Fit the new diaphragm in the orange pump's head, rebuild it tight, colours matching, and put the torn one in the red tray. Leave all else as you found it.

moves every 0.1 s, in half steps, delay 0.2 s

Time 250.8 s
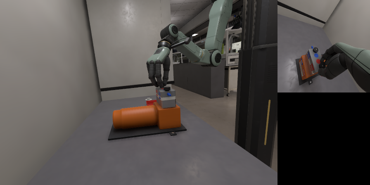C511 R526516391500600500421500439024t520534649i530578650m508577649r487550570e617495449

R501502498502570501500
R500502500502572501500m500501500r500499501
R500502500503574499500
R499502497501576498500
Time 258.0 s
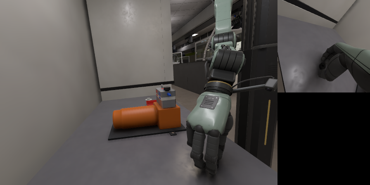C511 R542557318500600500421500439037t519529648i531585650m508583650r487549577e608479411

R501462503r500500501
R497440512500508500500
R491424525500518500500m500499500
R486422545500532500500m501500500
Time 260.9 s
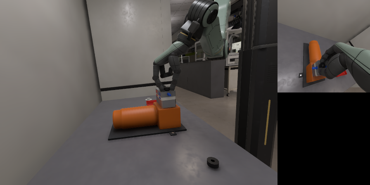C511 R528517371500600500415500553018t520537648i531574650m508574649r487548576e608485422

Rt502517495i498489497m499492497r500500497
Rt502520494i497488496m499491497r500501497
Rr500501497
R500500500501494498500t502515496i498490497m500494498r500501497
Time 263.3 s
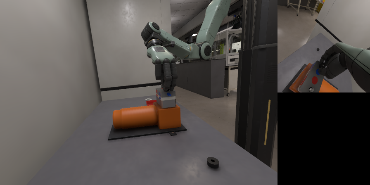C511 R527517371499600500527500404017t520537648i531574650m507574649r487552568e589481437

hold
hold
Rt501511497i499493498m500496499
R499500502500508500500t500502500i500499500m500499500
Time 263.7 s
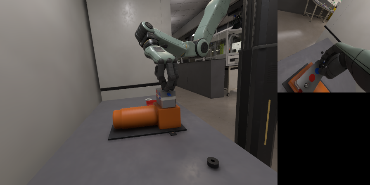C511 R527517371500600500536500407017t520537648i531574650m507574649r487552568e586479435

R501500503500538500500t500499500i500501500m500501500
R502502501500568500500
R502502501499580502500t500499500i500501500m500501500
R502500501501580503500t501499500m500501500
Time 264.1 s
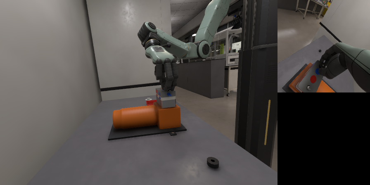C511 R527517371500600500509500400021t519535649i531575651m507575650r487552568e593484438

R500500500502578501500t501498500i500503500m500502500
R500500500500574500500i499502499m500501499
R500500500499572502500t500500499
R501500498501570503500t500501500i500502500r500498503
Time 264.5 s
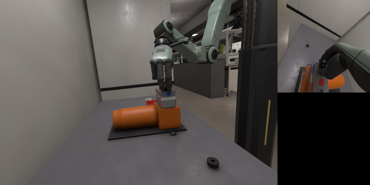C511 R527517371501600501452501412025t520534649i531578650m507577650r487552568e606490442

R503500499502568501500t499500500r500497507
R501500498500570500500t500500501i500501500m501501501r500497508
R501502498500570500500r500499507
R501500498502570501500r500499505
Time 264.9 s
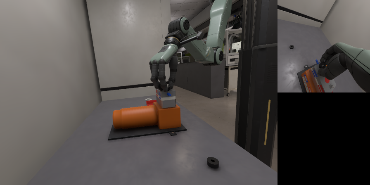C511 R528517371501600500414501450026t519534648i531579650m508578649r487549574e613492440

R501500498502570501500i500499500
R501500498502572501500
R499500497502576501500r500500501
R499500497503580499500
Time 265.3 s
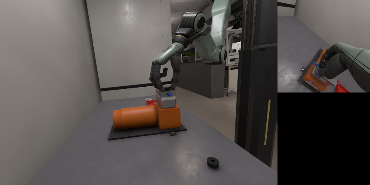C511 R528517371500600499400500502025t520534649i531579650m508579650r487548579e613490434

R499500497503582499500
R500500500503566499500t500504500i500496500m500497500
R500500500501532498500t500501500i500495500m500495500
R500500500501490498500t500502500i500498500m500498500
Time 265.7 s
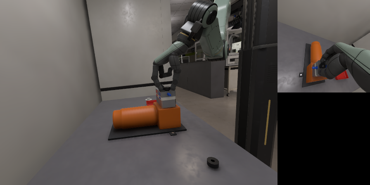C511 R527517371500600500417500556024t520534649i531578650m508578650r487548579e607484422

R501500503501450498500t501509498i499498499m500497499r500500499
R502500501500426500500t502518495i499495498m499495497r500500497
R502500501500420500500t501524492i499490497m499491496r500500496
R501500503500420500500t501524491i499489496m499490495
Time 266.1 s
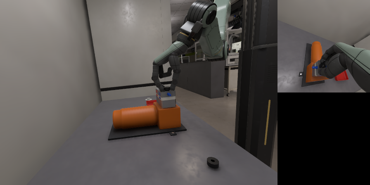C511 R528517371501600500404501530019t521537649i530575650m508575650r487548578e610488428

R498498503499422502500t500524492i498487496m500489496r500500497
R499498502497426501500r500500497
R499498502498428499500m500489496r500500497
R497498501500428500500i498488496r500501497
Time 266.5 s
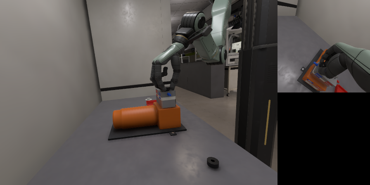C511 R528517371500600501404500472017t521538648i531574650m508575649r487548574e614492438

R497498501500430500500t500522492i498489496r500501497
R499498502498430499500t499521493m500490496r500501497
R497498501498430499500t499520493i499491497m500491496r500501497
R497498501498428499500r500501498
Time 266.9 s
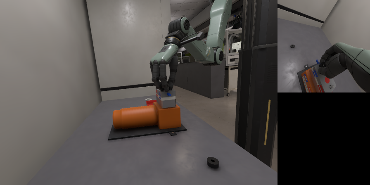C511 R528517371500600501432501427017t520538648i530574649m508575649r487549570e610492442

R497498501498426499500r500502498
R497498501498424499500
R497498501498422499500
R497498501498418499500t499522493i498490497
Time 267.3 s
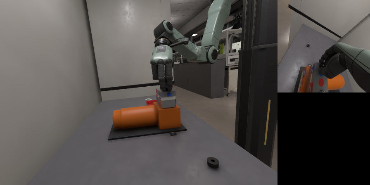C511 R528517371499600501481501402017t520538648i531574649m508575649r487551567e600488440

R497498501500418500500t499519494i498492497m499492496
R497498501500446500500t500508498i499497499m500496499
R498498499499482497500t500499500i501500500m500499500
R500498500499526497500i501500500m500501500
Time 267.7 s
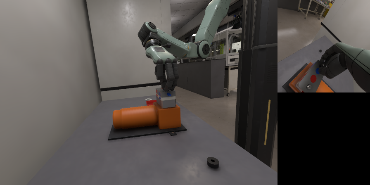C511 R527517371499600500533501406018t520538648i531575649m508575649r487552567e588480436

R500498500500562500500t499499500i500501500m500501500
R500500500500578500500m500501500
R502500501500580500500t500499500i499502500m500502500
R502500501499576502500
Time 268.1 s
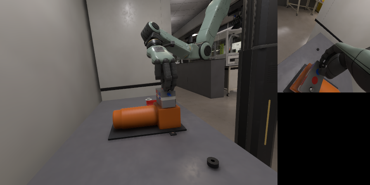C511 R527517371500600501496501400022t519535649i531576650m508577650r487552567e596485439

R501500498501574503500
R501500498502572501500
R501500498500570500500
R500502500500570500500t500499500r500499501
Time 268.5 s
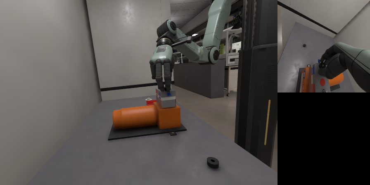C511 R527517371500600501443501418024t520535649i531578650m508578650r487552567e608491442

R500500500502570501500
R503500499502568501500
R501502498502568501500r500499503
R501502498502572501500r500499506
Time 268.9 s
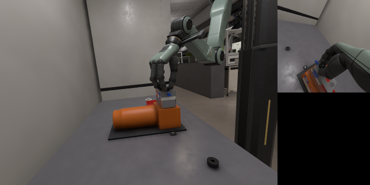C511 R527517371501600500409500459025t519534649i531578650m508579650r487551568e613492440

R501500498502574501500r500498507
R501500498503576499500i500501500r500499506
R499502497501578498500r500499505
R499500497501580498500
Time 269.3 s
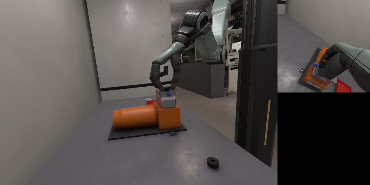C511 R528517371500600500401500514025t519534649i531578650m508579650r487549575e612490432

R501500498503572499500t500503500i500498500m500498500r500500503
R501500498503540499500t500501500i500496500m500495500
R502500501501500498500i500496500
R501500503501458498500t500502500i499500500m500499500
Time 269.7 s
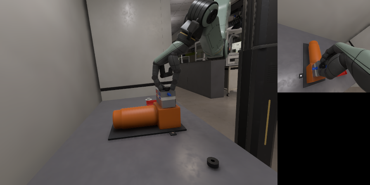C511 R527517371500600500419500558023t519535649i531577650m508577650r487548579e607484421

R501500503501428498500t501511497i499497499m500497498r500500498
R502498501500420500500t501518495i499494498m500494497r500500496
R502498501499420502500t502523493i499490497m500491496
R499498502499422502500t501524492i499489496m499490496r500500496
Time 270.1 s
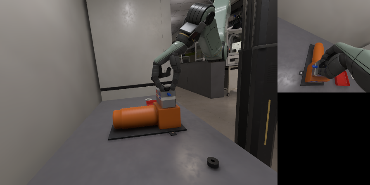C511 R528517371501600501402501517019t520537648i530576650m508575649r487549578e611489430

R497498501500426500500t501523492r500500497
R497498501498428499500t501524492i498488497m499489496r500500497
R497498501498430499500r500501497
R499498502497430501500m500490496r500501497
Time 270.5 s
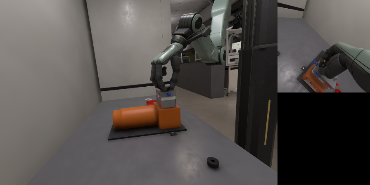C511 R528517371500600501408501461017t520538648i531575649m507574649r487549573e613492439

R499498502497430501500
R497498501498430499500t500522492i498489496m500491496r500501497
R498498499501430498500t500521493
R498498499500428500500t500520494i499490497m500492497r500501498
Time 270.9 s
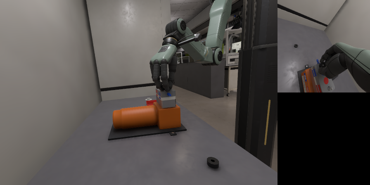C511 R528517371500600501440500420017t520538648i531575650m507574649r487550570e609491442

R497498501498424499500r500501498
R497498501499422497500
R498500499501420498500
R500500500501418498500t500519494i498491497
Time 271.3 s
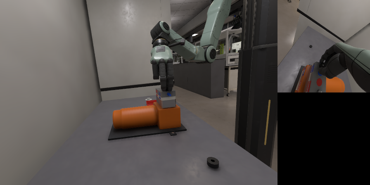C511 R527517371499600500493500400017t520538649i531575650m508574650r487551567e597486440

R500498500499438497500t499518494m500493497
R500498500499472497500t499517495i498492497
hold
hold
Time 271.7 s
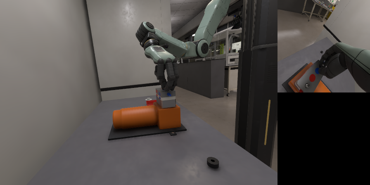C511 R527517371499600500536500407018t520538649i531575650m508574650r487551567e587479436

hold
Rt500508498i500496499m500496499
R500498500500508500500t501500500i500501500m500499500
R500500500500538500500m500501500
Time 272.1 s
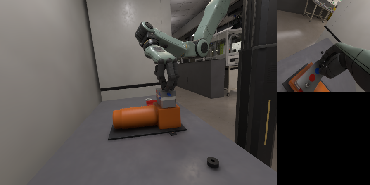C511 R527517371500600500535500406018t519537649i531575650m508575650r487551567e587479435

R500500500500568500500t500499500
R502500501500578500500i500501500m500501500
R502500501500580500500t500499500i500502500m500502500
R500500500502576501500t500498500i500503500m500502500
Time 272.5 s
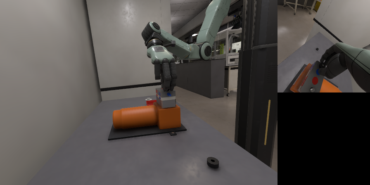C511 R527517371500600500493500400022t519535649i531577650m508576650r487551567e596486440

R501500498501574503500
R501500498499572502500i500501500r500499502
R502502501500570500500i500499500r500499506
R502502501502568501500r500497508
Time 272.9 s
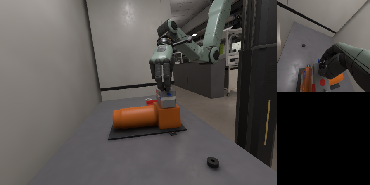C511 R527517371500600500440500420026t519534649i531579650m508578650r487551567e608491442

R501500498502568501500r500498508
R501502498502570501500r500499506
R501502498502570501500r500500504
R501500498502570501500
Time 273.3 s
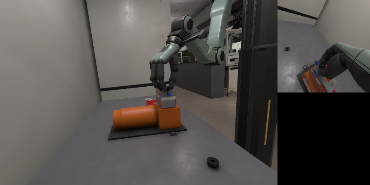C511 R527517371500600500408500461026t519534649i531578650m508578650r487548577e613492439

R501500498501574498500
R501500498501578498500r500500501
R501502498503580499500
R501502498503582499500
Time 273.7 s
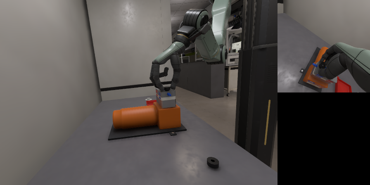C511 R528517371501600499401501517026t519534649i531578650m508578650r487548579e612489431

R500500500503566499500t501504500i500498500m500496500
R500498500503532499500t501506500i500496500m500494500
R500500500501490498500t500501500i500496500
R502500501501450498500t501504499i500499500m500498499
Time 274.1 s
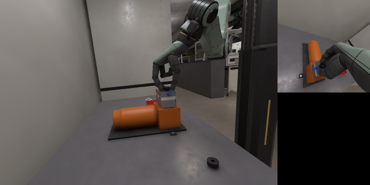C511 R527517371500600500419500559022t519535649i531576650m508575650r487548580e607484421

R501500503500426500500t501514496i499496499m500495497r500500498
R501500503500420500500t502522493i499492497m500491495r500500496
R500500500500422500500t501524492i498490496m500490495
R498500499500424500500t501523492i498489496r500500496
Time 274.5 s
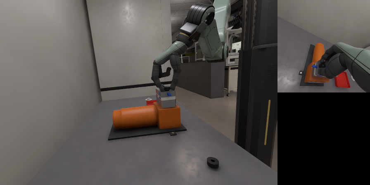C511 R528517371501600501401500514018t520537649i531575650m508574650r487548578e612489431

R499498502498426499500t501524492m499489496r500500497
R499498502497428501500i499489497r500500497
R500498500497430501500t501524492r500501497
R499498502498432499500r500501497
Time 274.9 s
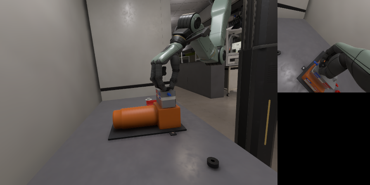C511 R528517371500600501409501459017t520538648i530575649m507573649r487548573e613492439

R497500501498432499500
R498500499500430500500t501521493i498490497m500491496r500501497
R500500500500428500500i498491497
R500500500500428500500t500520493r500501498
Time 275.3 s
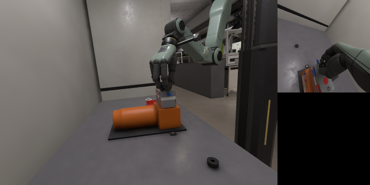C511 R528517371499600501443500418017t520538648i531575650m507573650r487550570e608491442

R498500499501426498500t500519494m501492496r500502498
R498500499501422498500i499491497
R499500502499420497500
R500498500501420498500t500517495i499492498m500493497
